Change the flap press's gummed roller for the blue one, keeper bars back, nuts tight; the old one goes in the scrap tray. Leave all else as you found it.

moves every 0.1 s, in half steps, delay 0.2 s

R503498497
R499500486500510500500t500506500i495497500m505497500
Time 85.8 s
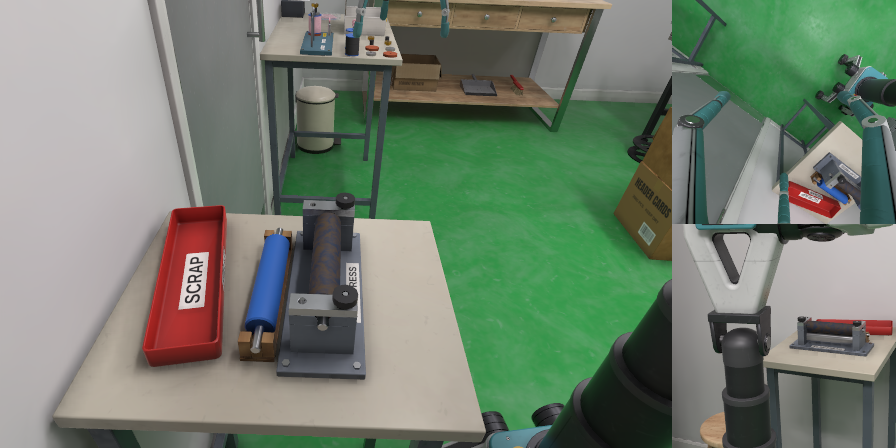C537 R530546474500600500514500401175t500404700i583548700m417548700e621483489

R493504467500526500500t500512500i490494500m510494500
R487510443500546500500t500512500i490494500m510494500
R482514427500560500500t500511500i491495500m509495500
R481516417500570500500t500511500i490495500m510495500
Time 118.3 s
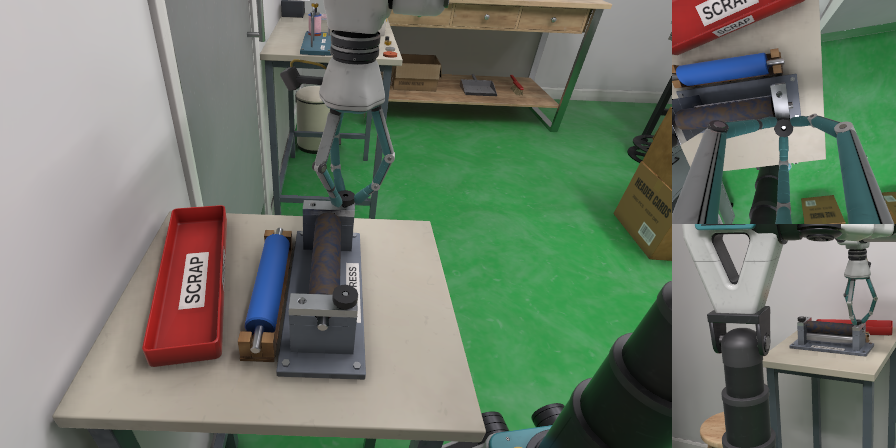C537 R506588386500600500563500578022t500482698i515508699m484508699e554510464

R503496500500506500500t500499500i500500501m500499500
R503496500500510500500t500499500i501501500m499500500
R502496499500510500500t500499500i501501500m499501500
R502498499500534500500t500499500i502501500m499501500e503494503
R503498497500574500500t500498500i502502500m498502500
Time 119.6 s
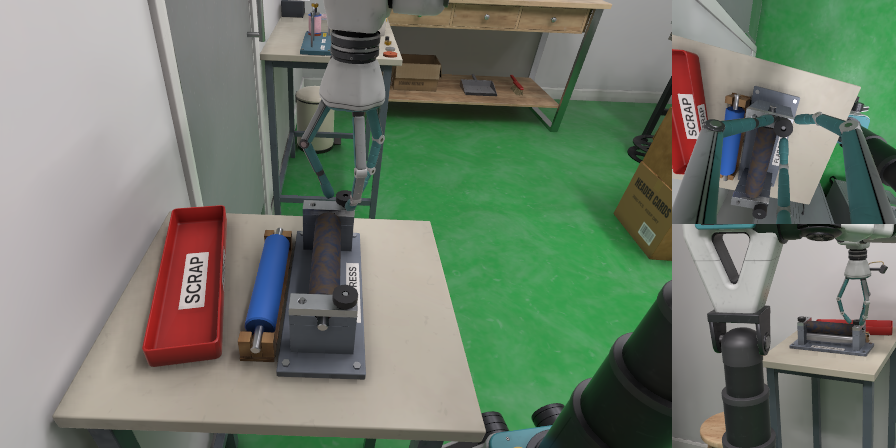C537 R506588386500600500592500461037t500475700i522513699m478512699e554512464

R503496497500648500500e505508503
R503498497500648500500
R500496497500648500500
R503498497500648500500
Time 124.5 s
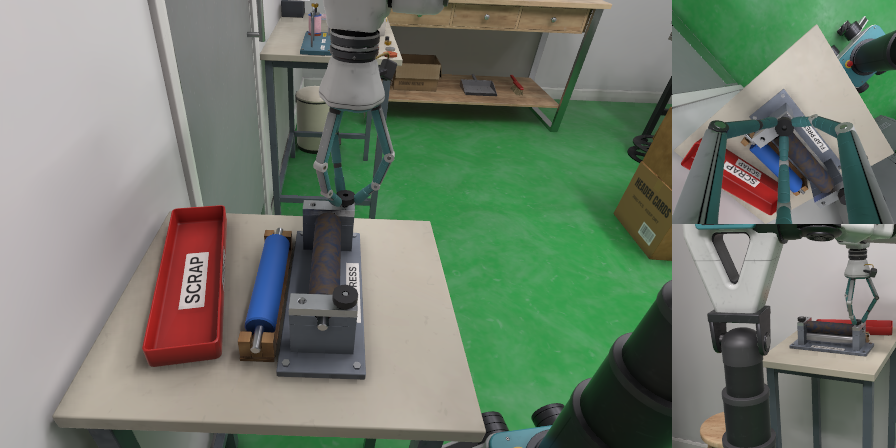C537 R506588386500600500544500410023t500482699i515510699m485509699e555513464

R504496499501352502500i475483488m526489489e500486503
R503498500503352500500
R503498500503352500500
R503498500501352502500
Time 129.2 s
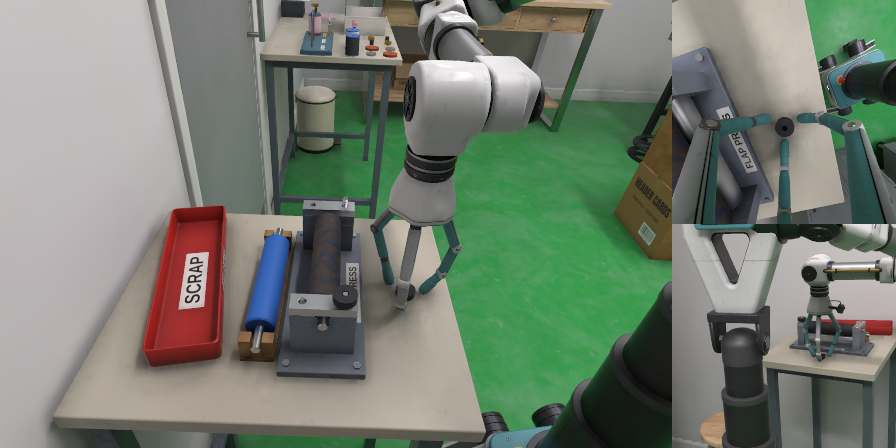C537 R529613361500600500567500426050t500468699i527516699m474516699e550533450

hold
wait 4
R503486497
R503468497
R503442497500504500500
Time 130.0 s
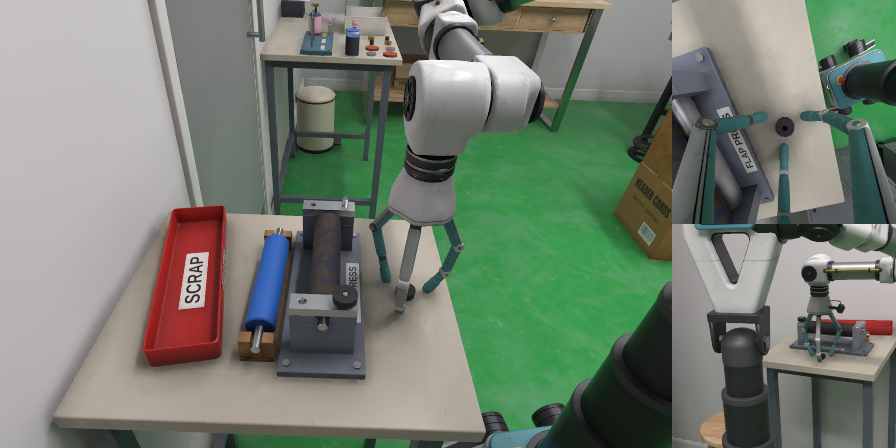C537 R529613361500600500567500426057t500465700i531518699m470518699e550533450

R502418499500512500500e488460510
R502394499500524500500
R500374500500536500500
R485372513502546499500
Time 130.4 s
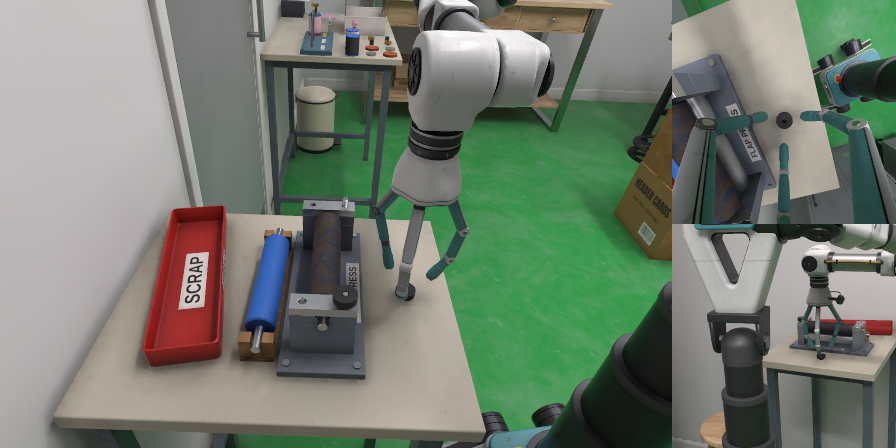C537 R529604361499600500564500424057t500465700i531518699m470518699e548530451

R457388536502554499500
R426420561502558499500
R403454577500556500500
R393480588500550500500
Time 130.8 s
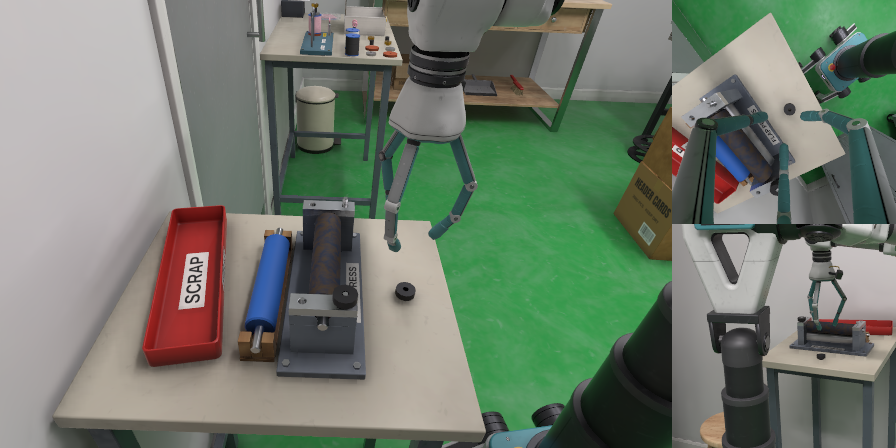C537 R525585364499600500543500410057t500465700i531518699m470518699e546521452

R392492586500546500500
R406506575500542500500
R428526557500540500500
R457544536501530502500
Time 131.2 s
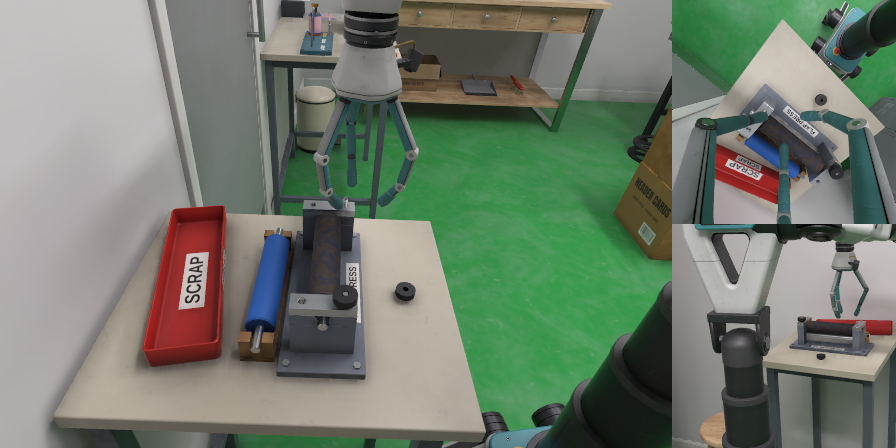C537 R508581378500600500515500401057t500465700i531518699m470518699e550516459

R478554518501518502500
R495552507
R501540504
R503526503
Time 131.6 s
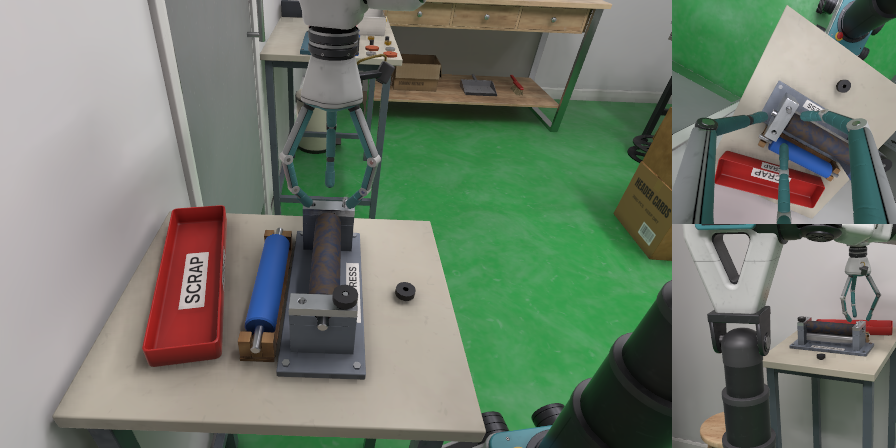C537 R500588385501600500499500400057t500465700i531518699m470518699e552517460

R503512503
hold
hold
hold
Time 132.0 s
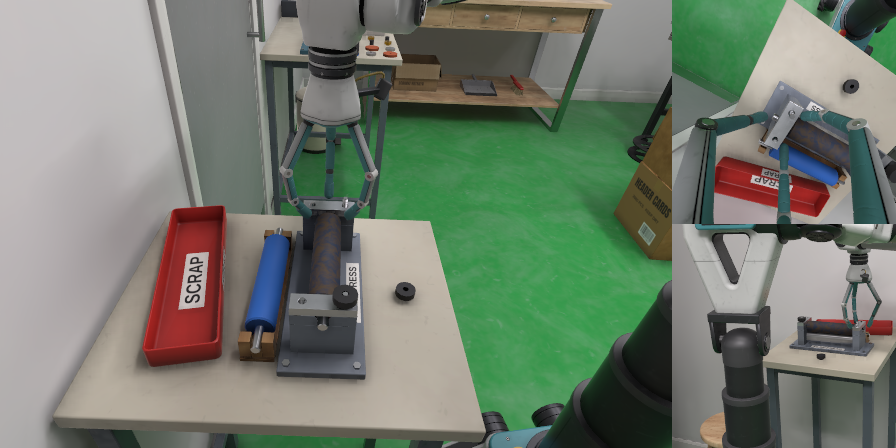C537 R500593386500600500498500400057t500465700i531518699m470518699e553519460

Rt500513500i490495500m509495500
Rt500517500
hold
Ri495496500m505496500
Rt500504500i495494500m506494500
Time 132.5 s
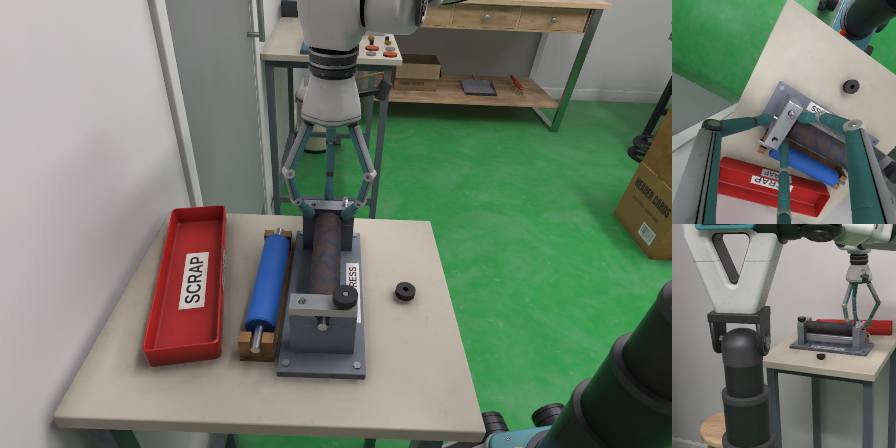C537 R500593386500600500498500400040t500477700i524515700m476515699e553519460

Rt500506499i495493500m507493500
Rt500508498i496492499m507492499
Rt500510496i497491497m505491497
Rt500512496i498491496m504491496
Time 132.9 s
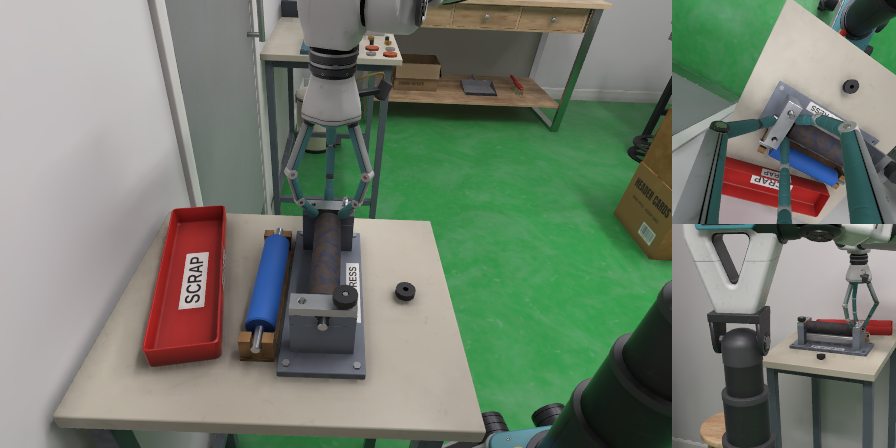C537 R500593385500600500498500400033t500480701i520513701m480513701e553519460

hold
hold
hold
R502480499e501488504
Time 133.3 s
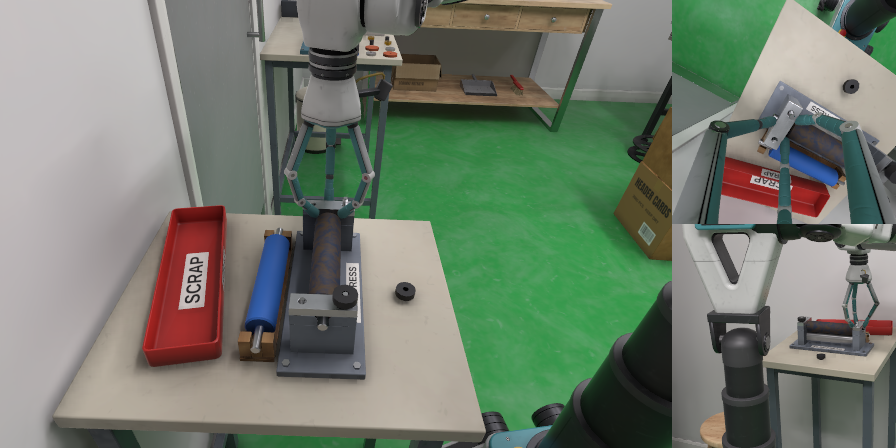C537 R500593385500600500498500400031t500481700i521513699m481513699e553519460

R504462499e499480506
R512434495e499470508
R528420490e499470508
R567434474e507478515
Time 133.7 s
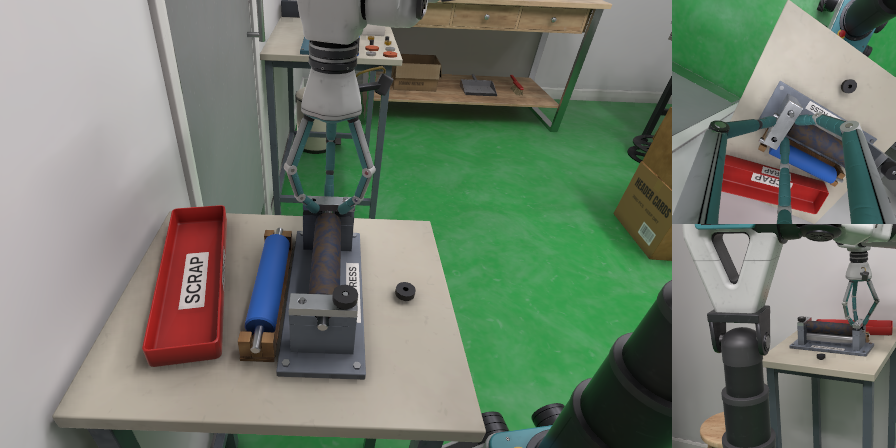C537 R500590385500600500498500400031t500481700i520513699m481513699e553518460

R608464458t500503500i501500502m498500501e513492515
R636500448t500504500i502500503m496500502e516508513
R639530448t500507499i502499503m494499502
R609570460t500509497i502497501m495497501
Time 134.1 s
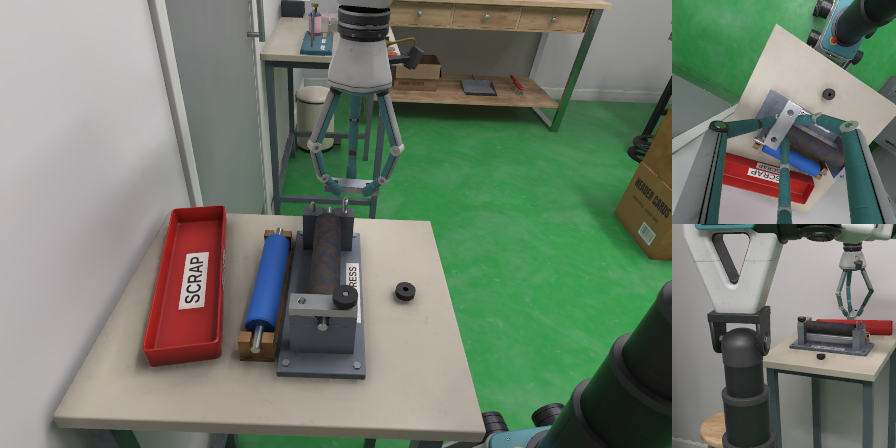C537 R511581381499600500498500400033t500480700i521513700m480513699e553514462

R571604473t500510497i500494499m497495500
R535620486t500510496i499492496m500493498
R515618493
R506602498
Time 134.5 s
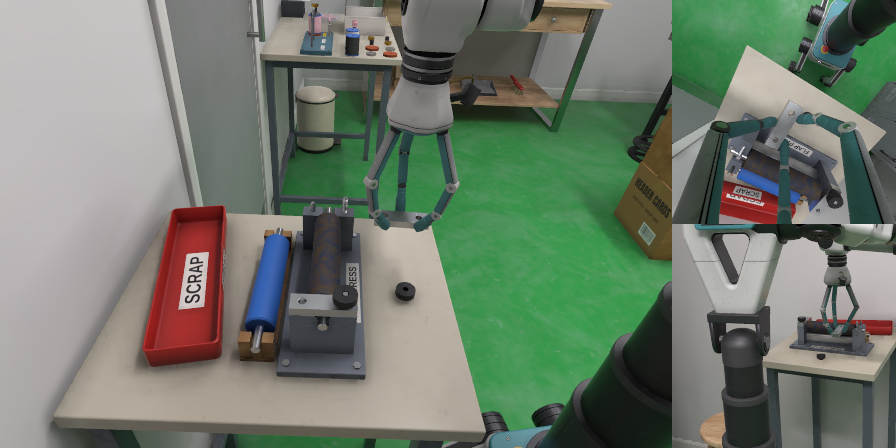C537 R528593375500600500498500400035t500482700i522515701m476515701e555520462

R503582497
R502560499
R502542499
hold
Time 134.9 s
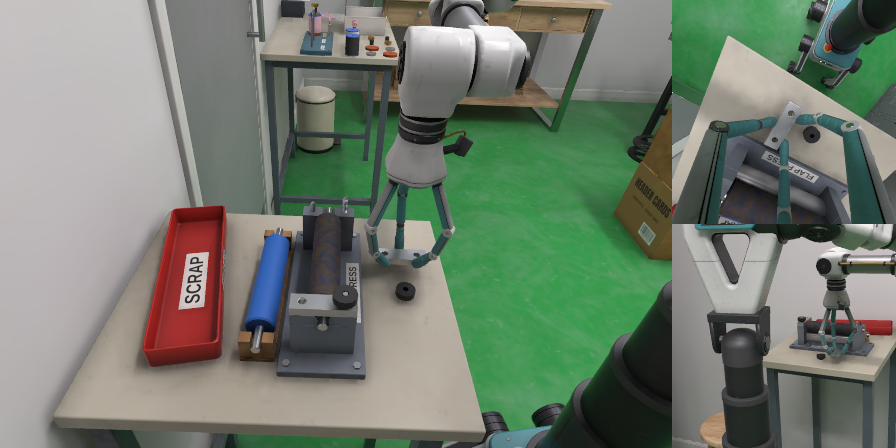C537 R529609375500600500498500400035t500482699i522514699m476514700e558528461

R502510499
hold
hold
hold
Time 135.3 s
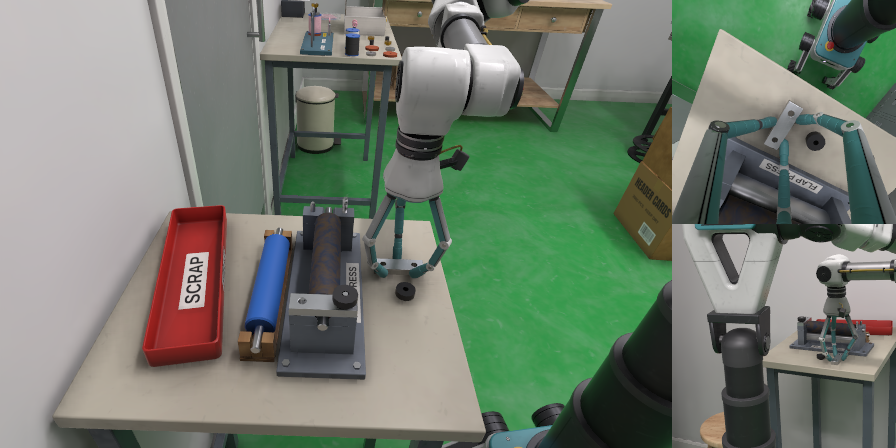C537 R529614375500600500498500400035t500481699i522514699m476514700e559531460

Rt500501500i500499500m501499500
Rt500501500i499500500m500500501
Rt500499500i501500500m499500500
Rt500499500i502501500m498500500
Rt500498500i503501500m497501500
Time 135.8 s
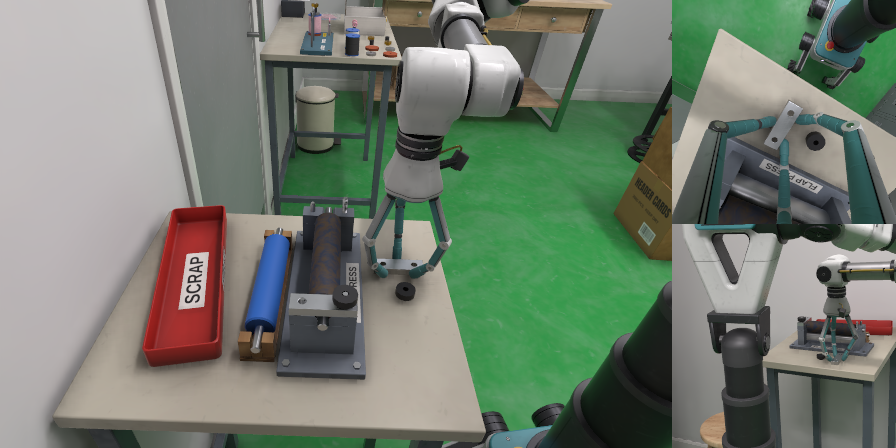C537 R528614375500600500498500400036t500480700i522514699m477514700e559531460

Rm497501500
hold
Ri500499500m498501500
Ri498499500
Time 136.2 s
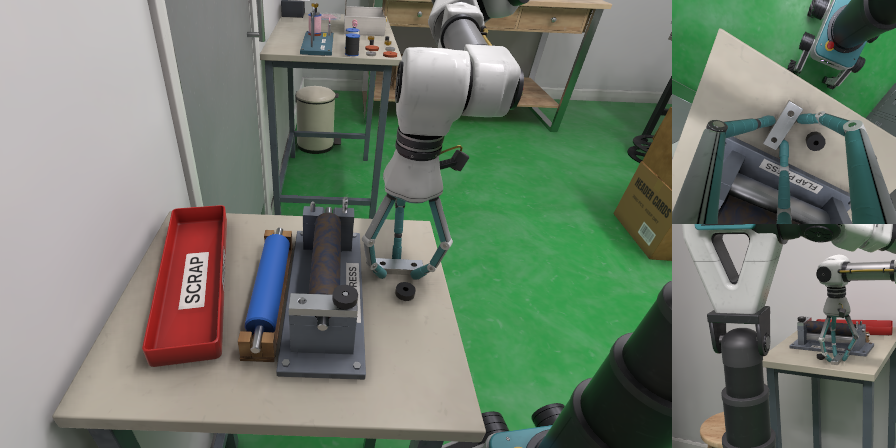C537 R528614375500600500498500400041t500478700i524516699m474515700e559531460

Ri497498500
R502496499
hold
R502484499
R503466497m501499500
R503440497500514500500m503498500
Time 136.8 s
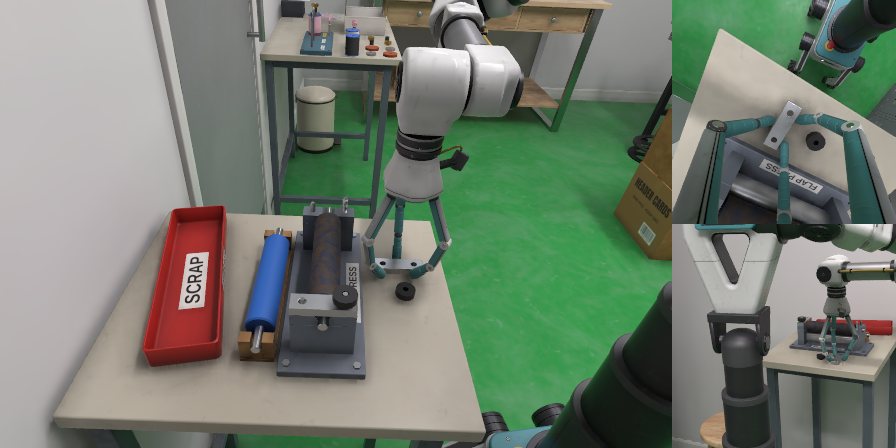C537 R528614375500600500498500400040t500478700i522514699m473516700e559531460

R503418497500536500500t500499500e495466512
R502400499500566500500t500495500i501500501e493460511
R502386499500594500500m501499500
R499382493500612500500
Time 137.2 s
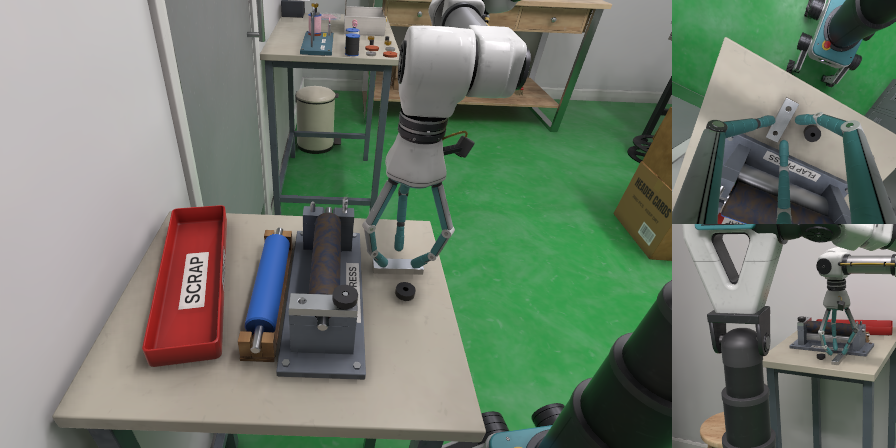C537 R529606375500600500492500400038t500478700i522514699m475514700e558528461

R496388483500620500500
R484406464500622500500
R470430442500624500500i501500500
R457456422499624498500e435508424
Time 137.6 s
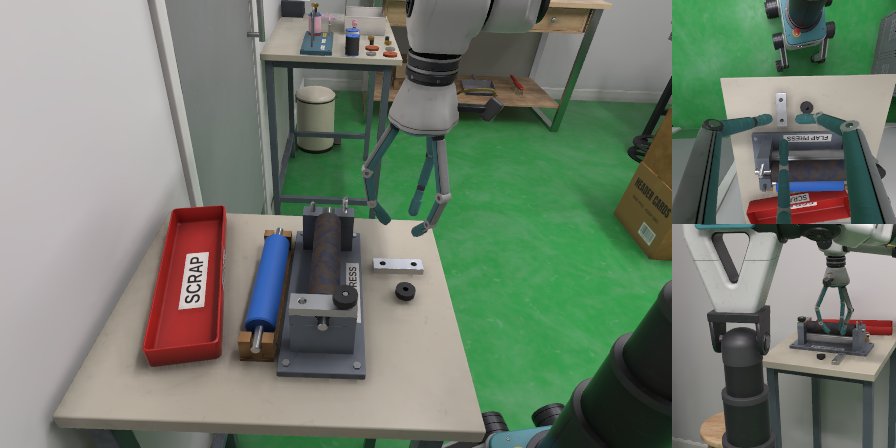C537 R528588375499600500439499420041t500473700i523514700m476513700e555522461

R447478404499626498500e427498415
R440490392500626500500e425492406
R437496389500626500500e429486401
R439498387500622500500e436482403
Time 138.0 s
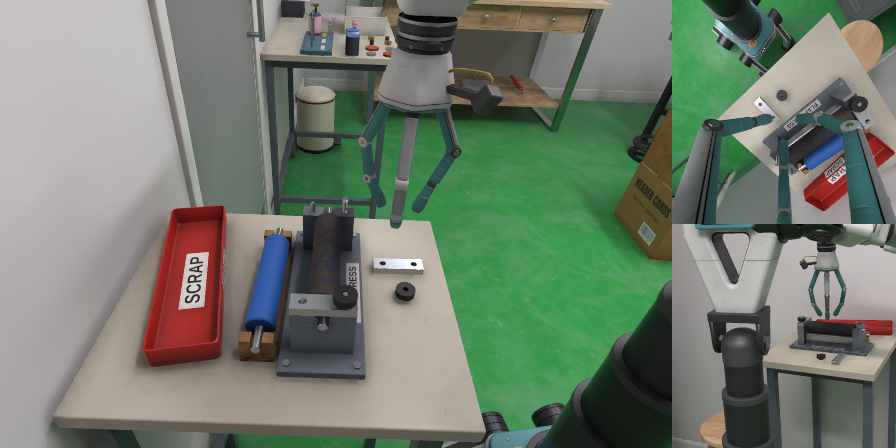C537 R522579364500600500402500478041t500473700i523514700m476513700e545523450

R441500393498620501500e447490404
R449508407498612501500e463504417
R460522429500602503500
R476536455500586503500
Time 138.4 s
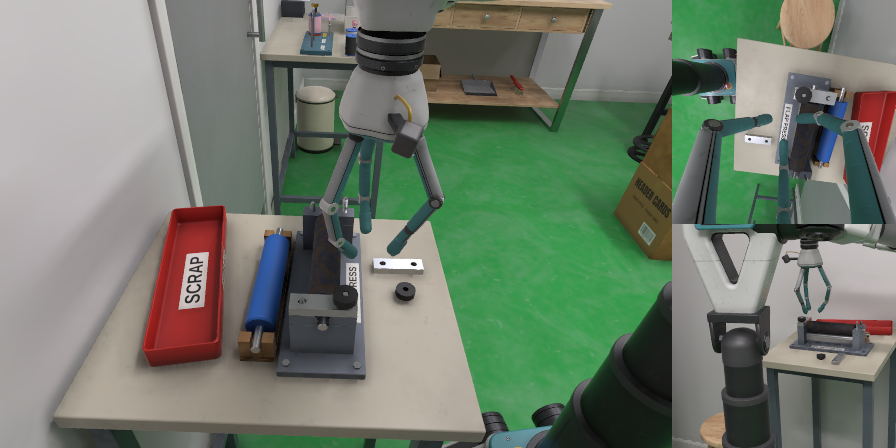C537 R511579346501600501411500546041t500473700i524514700m476513700e533520433

R489546478500572503500
R498544491498556501500
R500536497498540501500
R502524499498526501500
